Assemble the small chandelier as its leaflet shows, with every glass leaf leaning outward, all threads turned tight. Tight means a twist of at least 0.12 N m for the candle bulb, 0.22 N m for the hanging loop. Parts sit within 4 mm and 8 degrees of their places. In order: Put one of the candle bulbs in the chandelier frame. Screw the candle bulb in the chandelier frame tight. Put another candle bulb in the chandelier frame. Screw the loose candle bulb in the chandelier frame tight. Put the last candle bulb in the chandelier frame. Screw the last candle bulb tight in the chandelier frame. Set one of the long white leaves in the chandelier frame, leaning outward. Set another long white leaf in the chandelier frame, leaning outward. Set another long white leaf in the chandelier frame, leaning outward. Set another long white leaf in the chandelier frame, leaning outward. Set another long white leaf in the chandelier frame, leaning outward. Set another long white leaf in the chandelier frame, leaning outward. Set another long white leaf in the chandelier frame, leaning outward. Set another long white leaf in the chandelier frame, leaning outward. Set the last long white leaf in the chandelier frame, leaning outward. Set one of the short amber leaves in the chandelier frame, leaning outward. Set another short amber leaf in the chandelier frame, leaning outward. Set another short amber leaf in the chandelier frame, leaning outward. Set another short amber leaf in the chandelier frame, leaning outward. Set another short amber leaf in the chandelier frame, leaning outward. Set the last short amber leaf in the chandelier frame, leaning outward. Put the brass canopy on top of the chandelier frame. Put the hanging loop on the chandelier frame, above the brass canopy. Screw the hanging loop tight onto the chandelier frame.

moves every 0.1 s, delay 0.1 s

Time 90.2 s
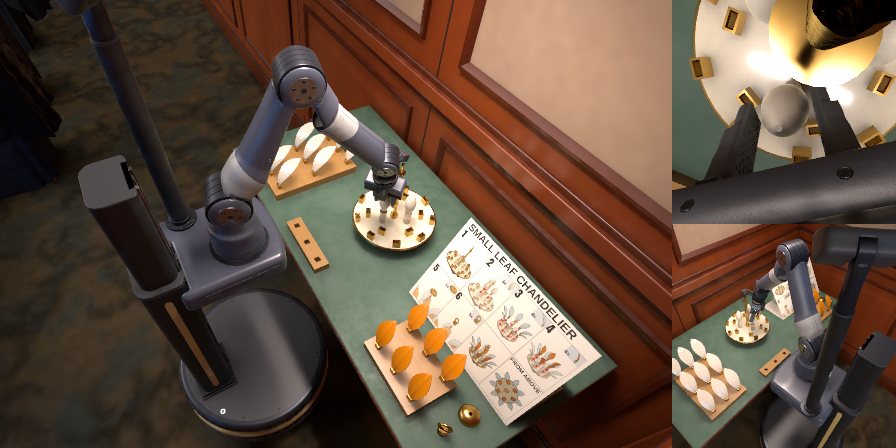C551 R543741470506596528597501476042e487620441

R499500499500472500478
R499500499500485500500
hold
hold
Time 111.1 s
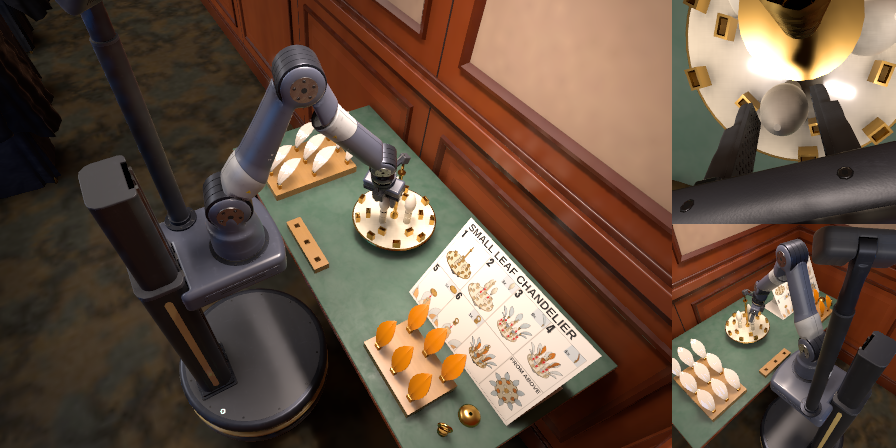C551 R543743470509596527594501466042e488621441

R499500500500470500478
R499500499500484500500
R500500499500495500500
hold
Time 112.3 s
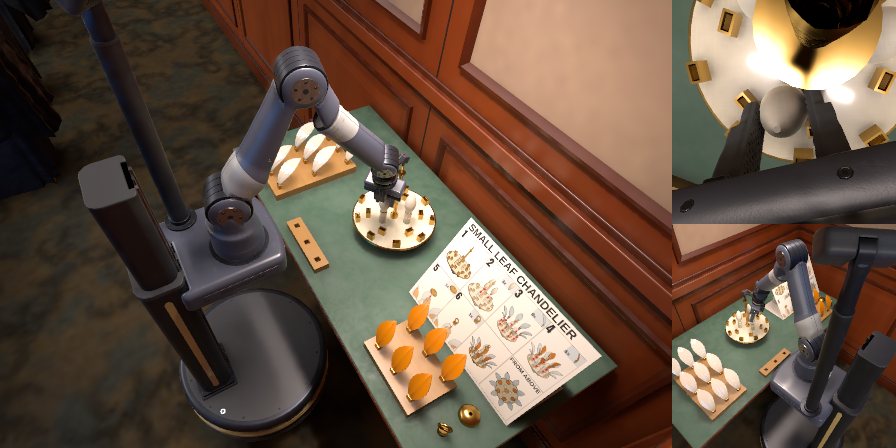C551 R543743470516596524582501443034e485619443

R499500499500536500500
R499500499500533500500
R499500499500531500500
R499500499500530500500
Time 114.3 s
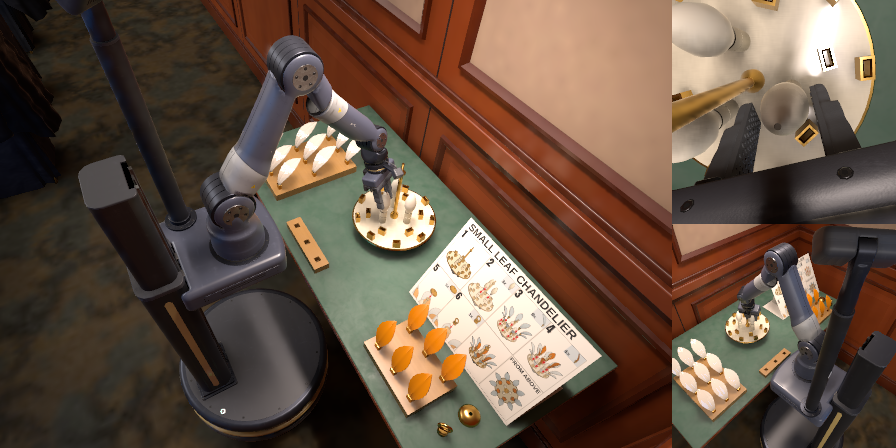C551 R543743470526596488454501411042e482620453

R499499500500460500500
R500499499500459500500
R500499500500461500500
R499499500500464500500
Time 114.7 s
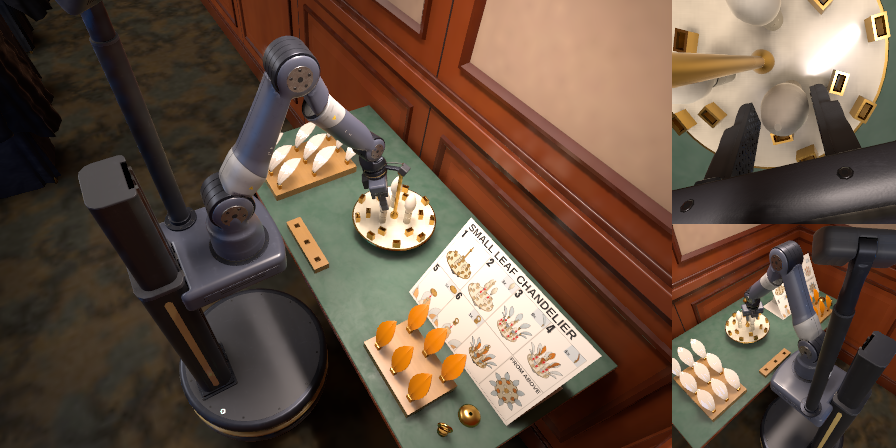C551 R543743470528596504511501401042e481618448

R499500500500465500500
R500500500500465500500
R500500500500464500500
R499499499500461500500
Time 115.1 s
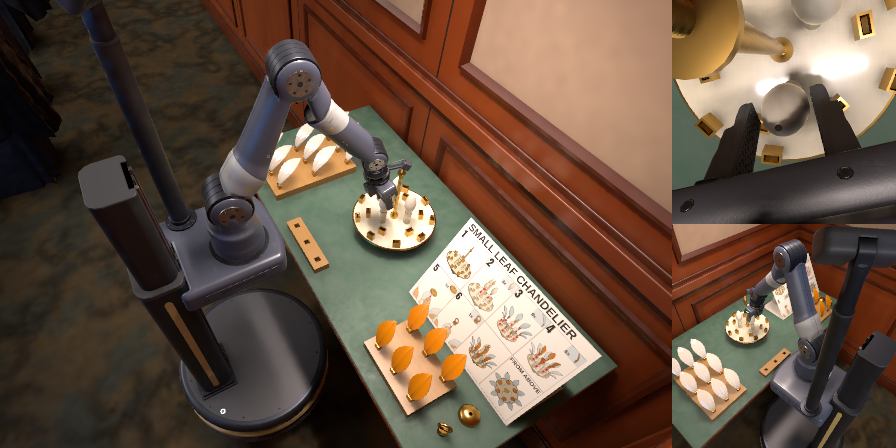C551 R543743470522596518560501420042e483619444

R499499499500458500500
R499500500500454500500
R499500500500453500500
R499500500500460500500
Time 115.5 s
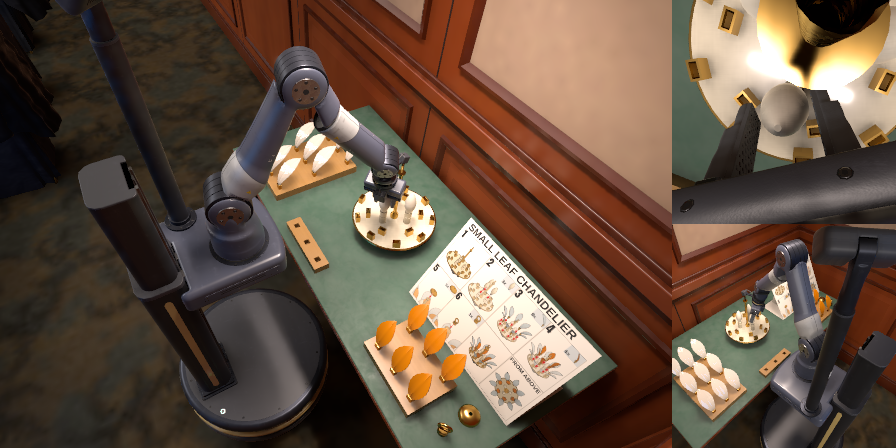C551 R543743470507596528597501474042e488621441

R499500500500470500478
R499499499501483499500
R499499499501494500500
R499500499500499500500
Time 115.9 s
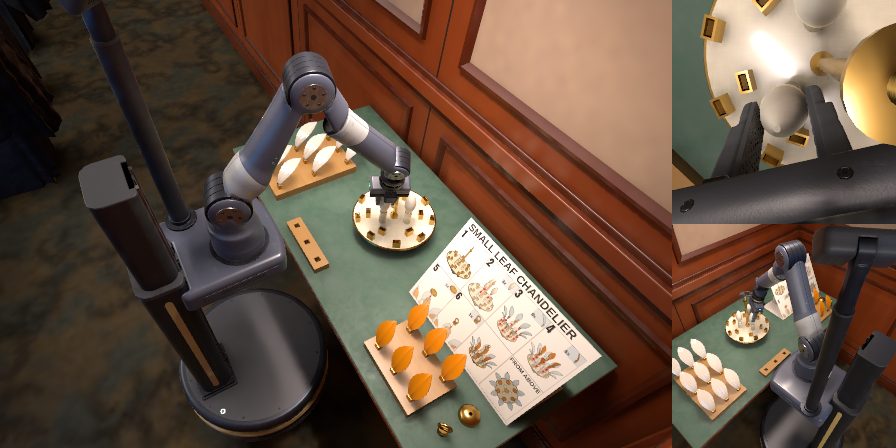C551 R543743470499596529600501503034e490623441

R499500499499501500500
R499500499500508500500
R499500499500517500500
R500500499500528500500
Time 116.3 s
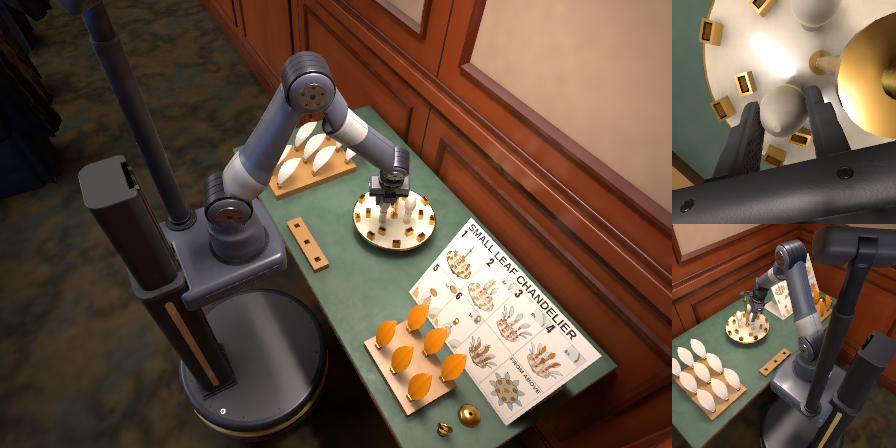C551 R543743470502596529600500490034e489622441

R500500499500537500500
R500500499500541500500
R499500499500541501500
R499500499500539501500
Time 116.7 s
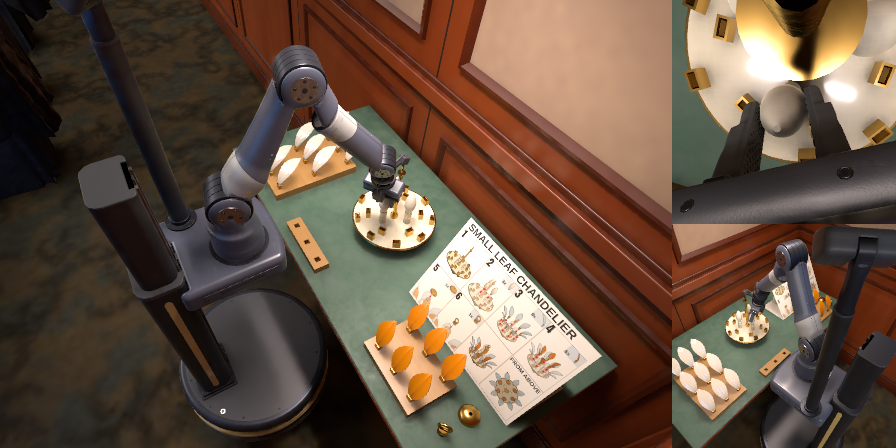C551 R543743470518596523578501437034e485619443

R499500499500536500500
R499500499500533500500
R499500499500532500500
R499500500501531501500
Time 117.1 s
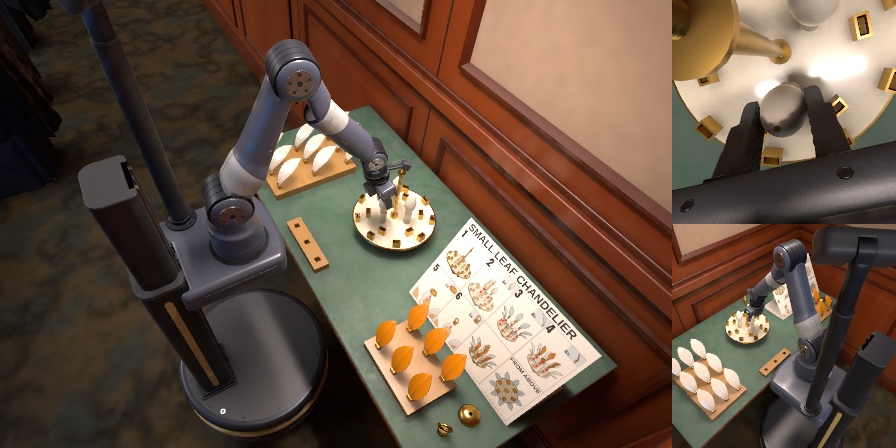C551 R543743470527596511536500407034e482618446

R499500500501531501500
R499500500501532500500
R499500500501534500500
R499500500501536500500
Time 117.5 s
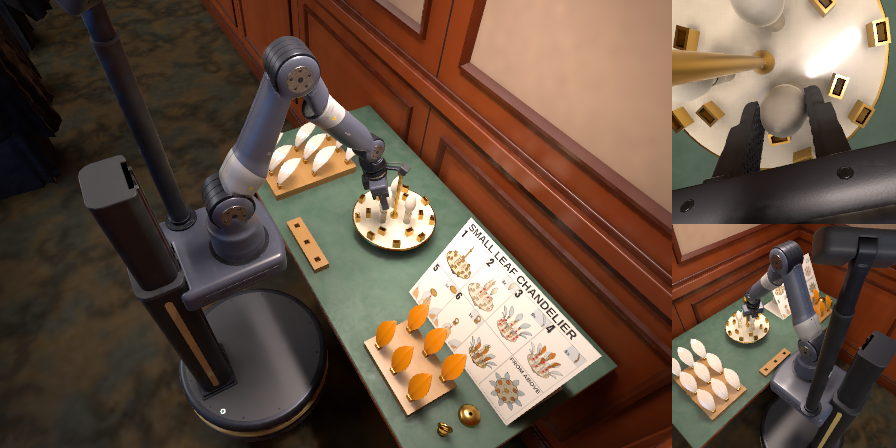C551 R543743470529596497488500401034e482619450

R499500500501537500500
R499500500501533500500
R499500500501525500510
R499500500501514500509
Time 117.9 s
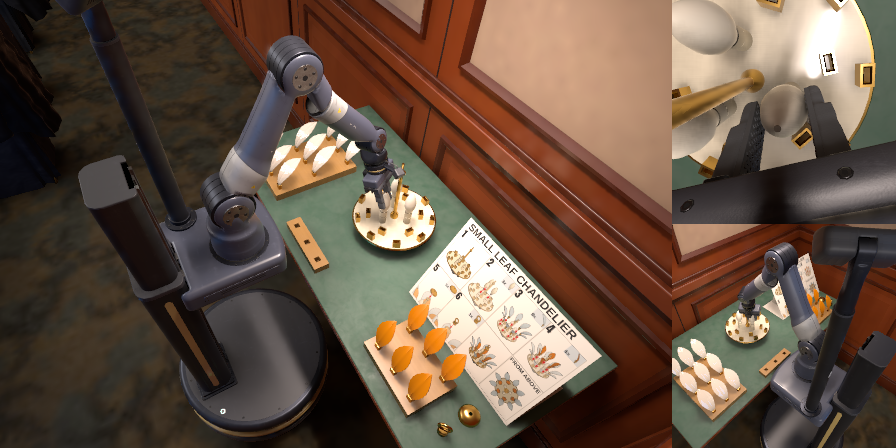C551 R543743469524596484443501418036e483621454

hold
hold
R499499500500498500500
R500499500500490500500
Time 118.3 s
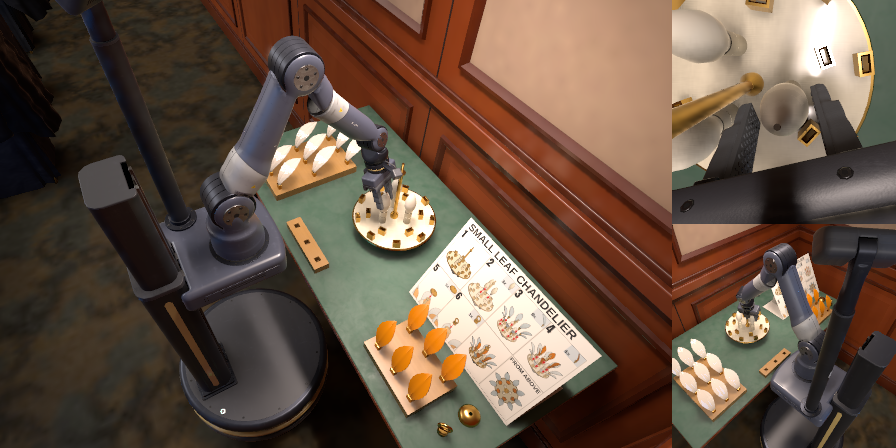C551 R543743470524596484441501419043e483621454

R500499500500480500500
R500499499500469500500
R499500499500460500500
R500499500501459500500
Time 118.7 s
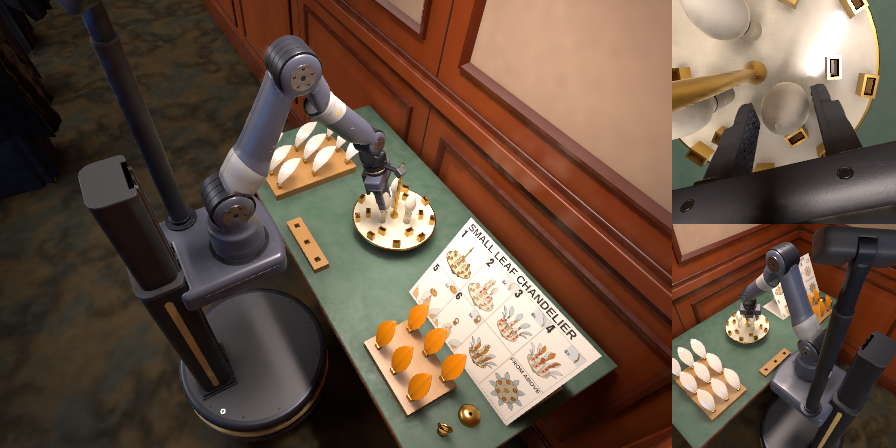C551 R543743470528596495481501402043e482619451

R500499500500461500500
R499500499500463500500
R499500500500465500500
R500499500500465500500
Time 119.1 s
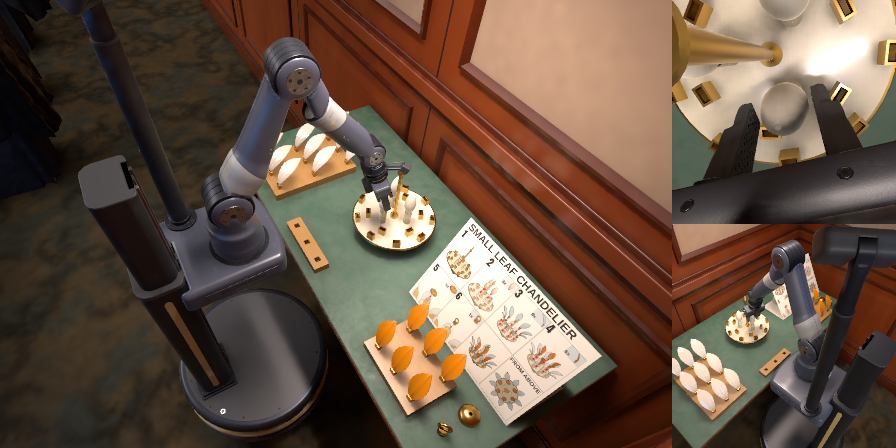C551 R543743470527596511535501406043e482618446

R500499500500464500500
R499500500500461500500
R499500500500458500500
R499500500500455500500
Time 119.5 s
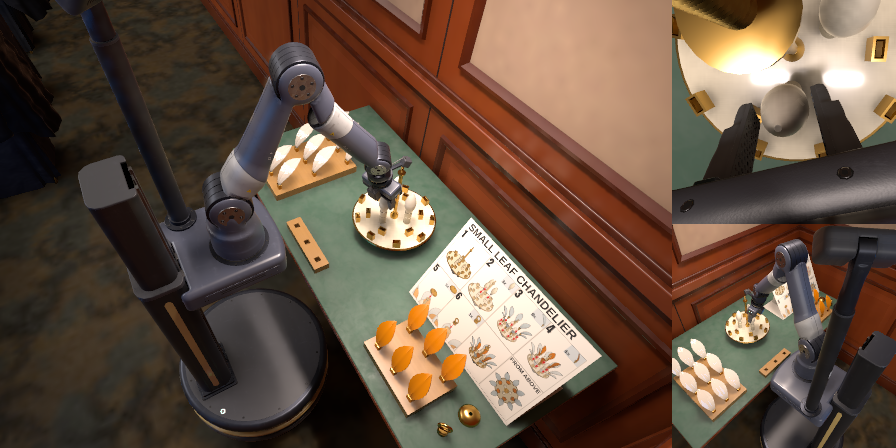C551 R543743470516596524581501441043e485619443

R499500499500453500500
R499499499500459500500
R499499500500469500478
R499500500500482499500
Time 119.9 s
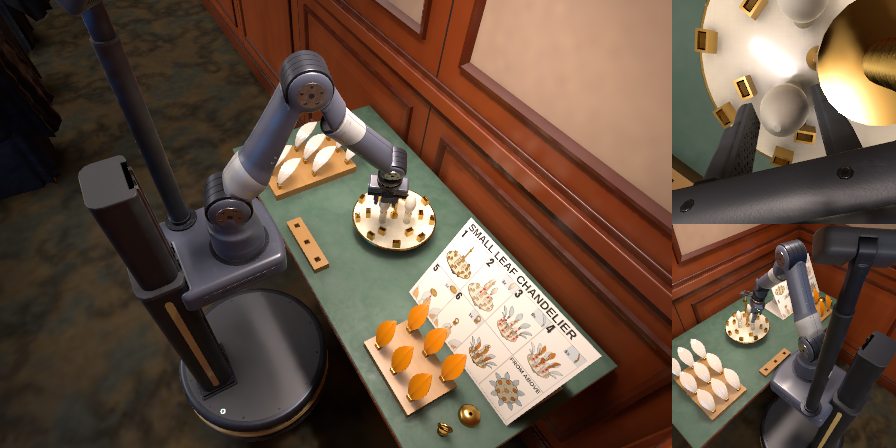C551 R543743470500596529600501497040e490622441

R499500499
hold
R499500499500501500500
R499500499500508500500
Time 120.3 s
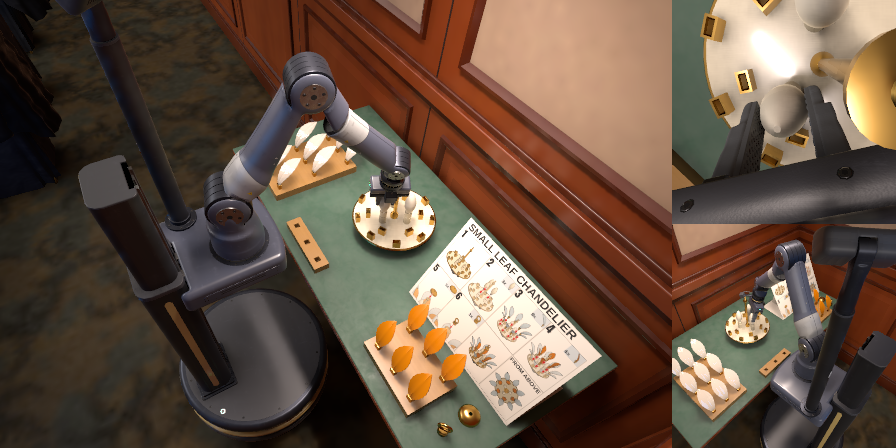C551 R543743470499596529600500503034e490623441

R499500499500518500500
R500500499500530500500
R500500499500540500500
R500500499500544500500
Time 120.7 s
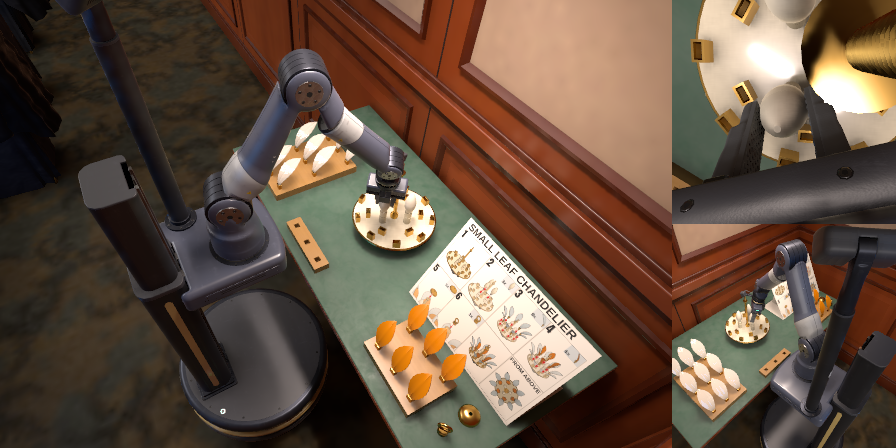C551 R543743470511596527592500461034e487620442

R499500499500543500500
R499500499500541500500
R499500499500538500500
R499500499501534500500
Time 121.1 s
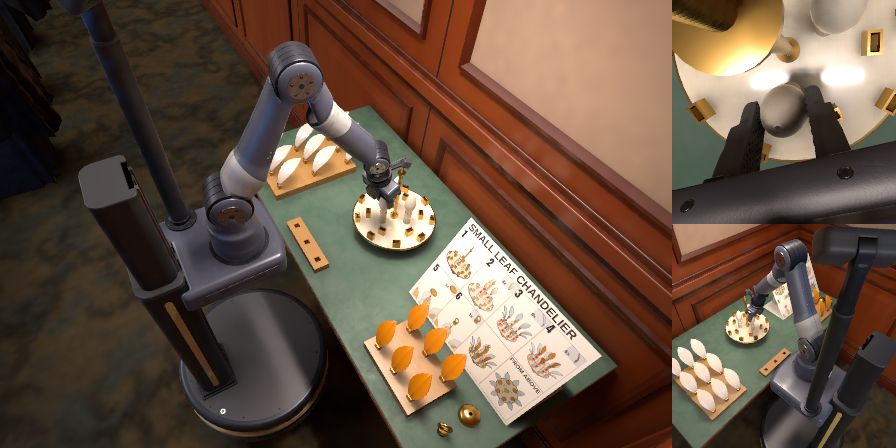C551 R543743470524596515553500415034e483618445

R499500499501531500500
R499500500501528500500
R499500500501527501500
R499500500501526501500
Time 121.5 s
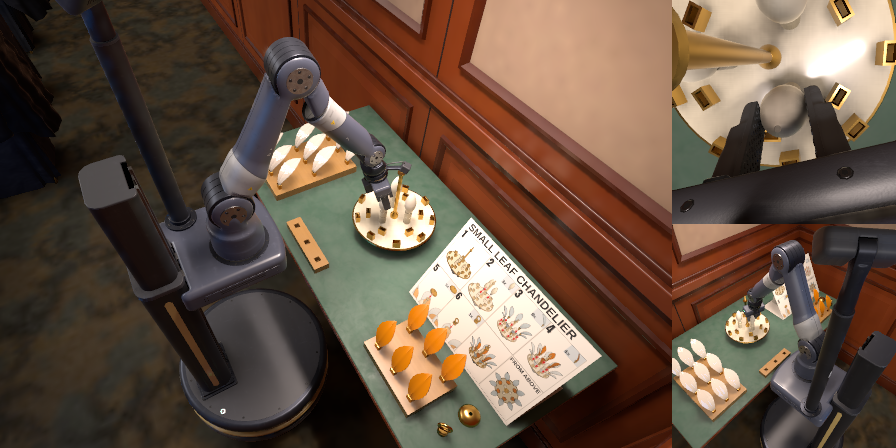C551 R543743470529596504511500401034e482619448

R499500500501525500500
R499500500501524500500
R499500500501522500500
R499500500501515500500
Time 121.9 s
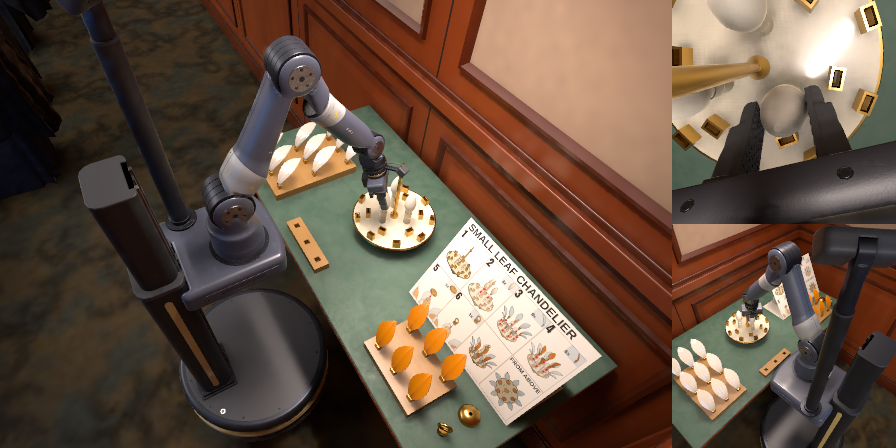C551 R543743470529596494477501403034e482619451

hold
hold
R499499500500502500510
hold
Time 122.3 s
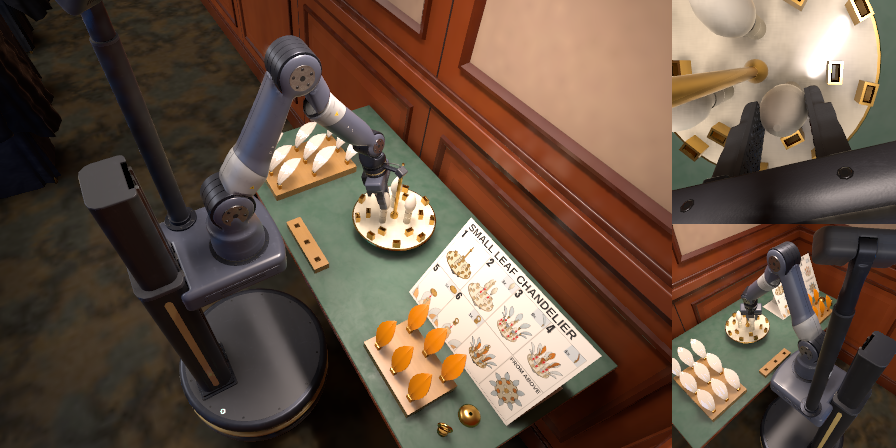C551 R543743470528596493472501404036e482619451

hold
hold
hold
R497489500
R492476502
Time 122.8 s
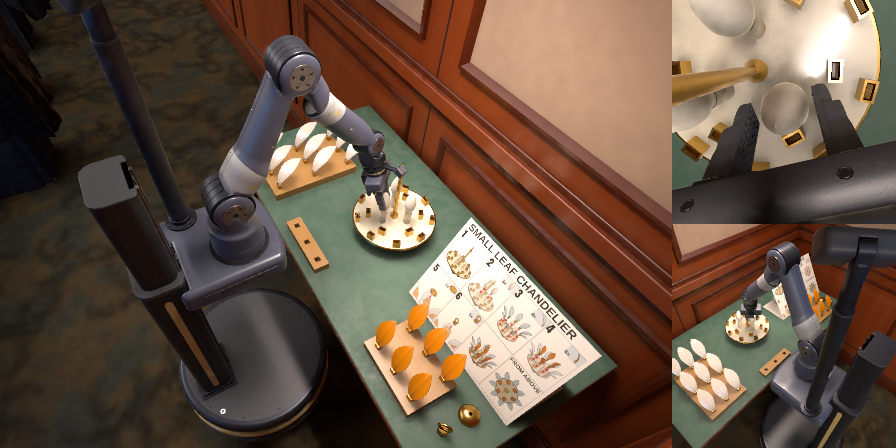C551 R543743470528596492471501404044e480619451

R483471507501497501500
R473473513501494503500
R462485522501491506500
R453499529501487508523
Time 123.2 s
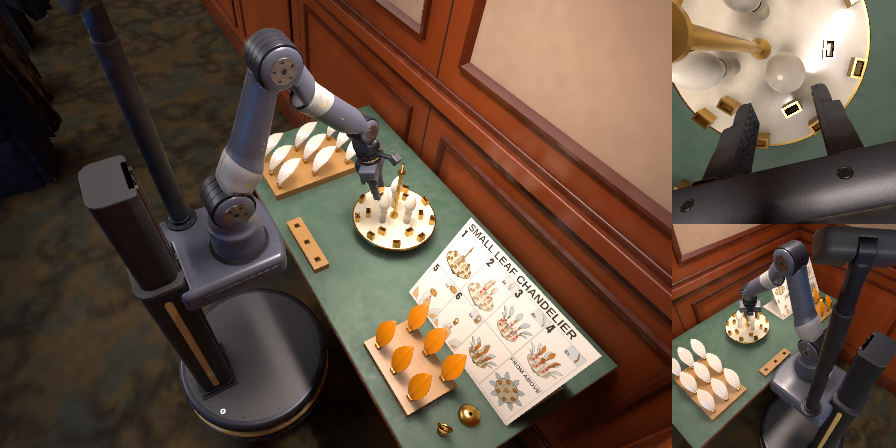C551 R534732474526596495477501403044e469613448

R449506532501485509500
R448507533501484509500
R447507533500484509500
R448507532500484509500
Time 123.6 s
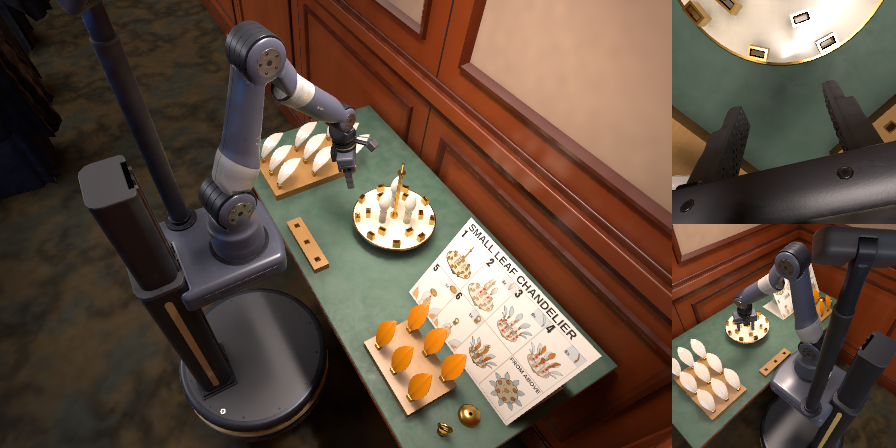C551 R512734489514599500499500400067e462611453

R447507532500484509500
R448507531499485509500
R448507531498485509500
R447507532498484509500
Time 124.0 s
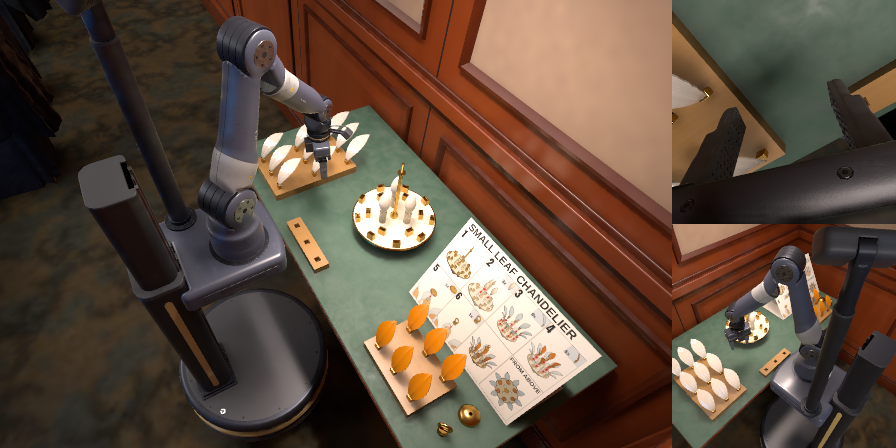C551 R489737502502600500522500403067e458613460

R448507531497484509500
R450508530497485509500
R463515521498489507500
R481523509499494504500
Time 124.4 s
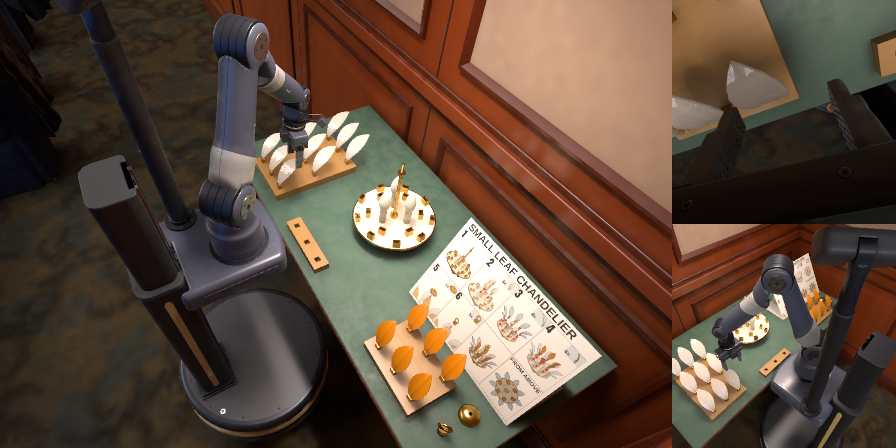C551 R467740516490599494544499410067e454617471

R493518503
R498507500
hold
hold
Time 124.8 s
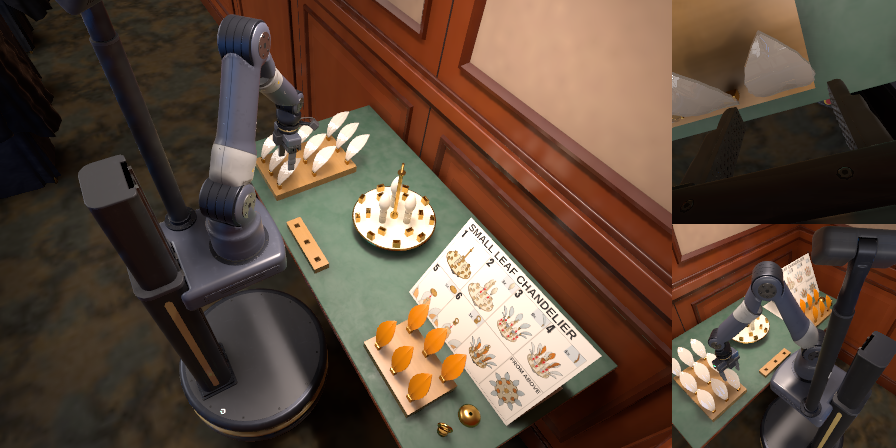C551 R464746517488599493547499412067e454619475

hold
hold
hold
R501500499
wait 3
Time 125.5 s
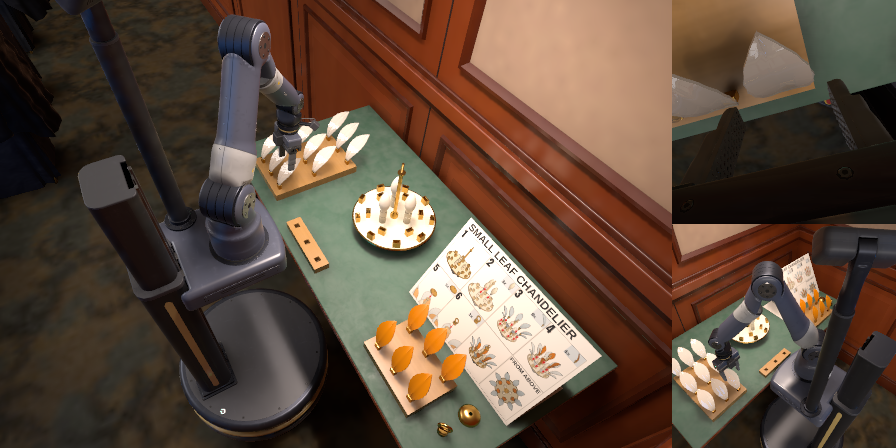C551 R464746517488599493547500412067e455619475

R499512498
R498524498501500500500
R497528499
R498524499500500500463
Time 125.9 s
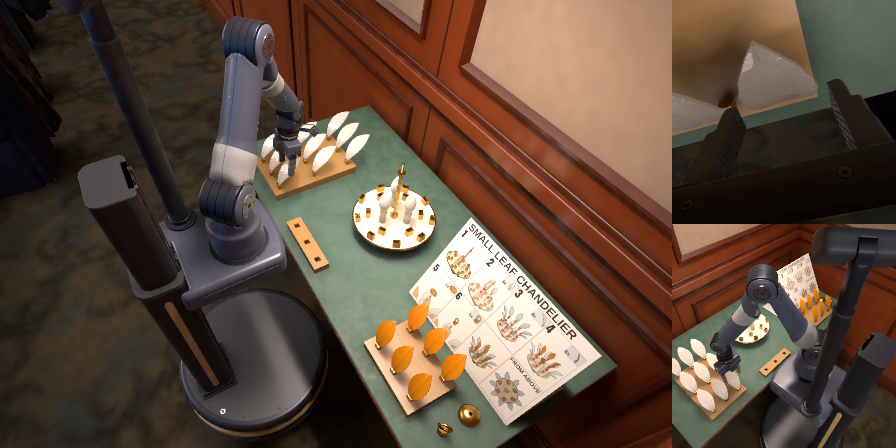C551 R463755517488599494547500412067e456623481

R499514498
hold
hold
R500497499
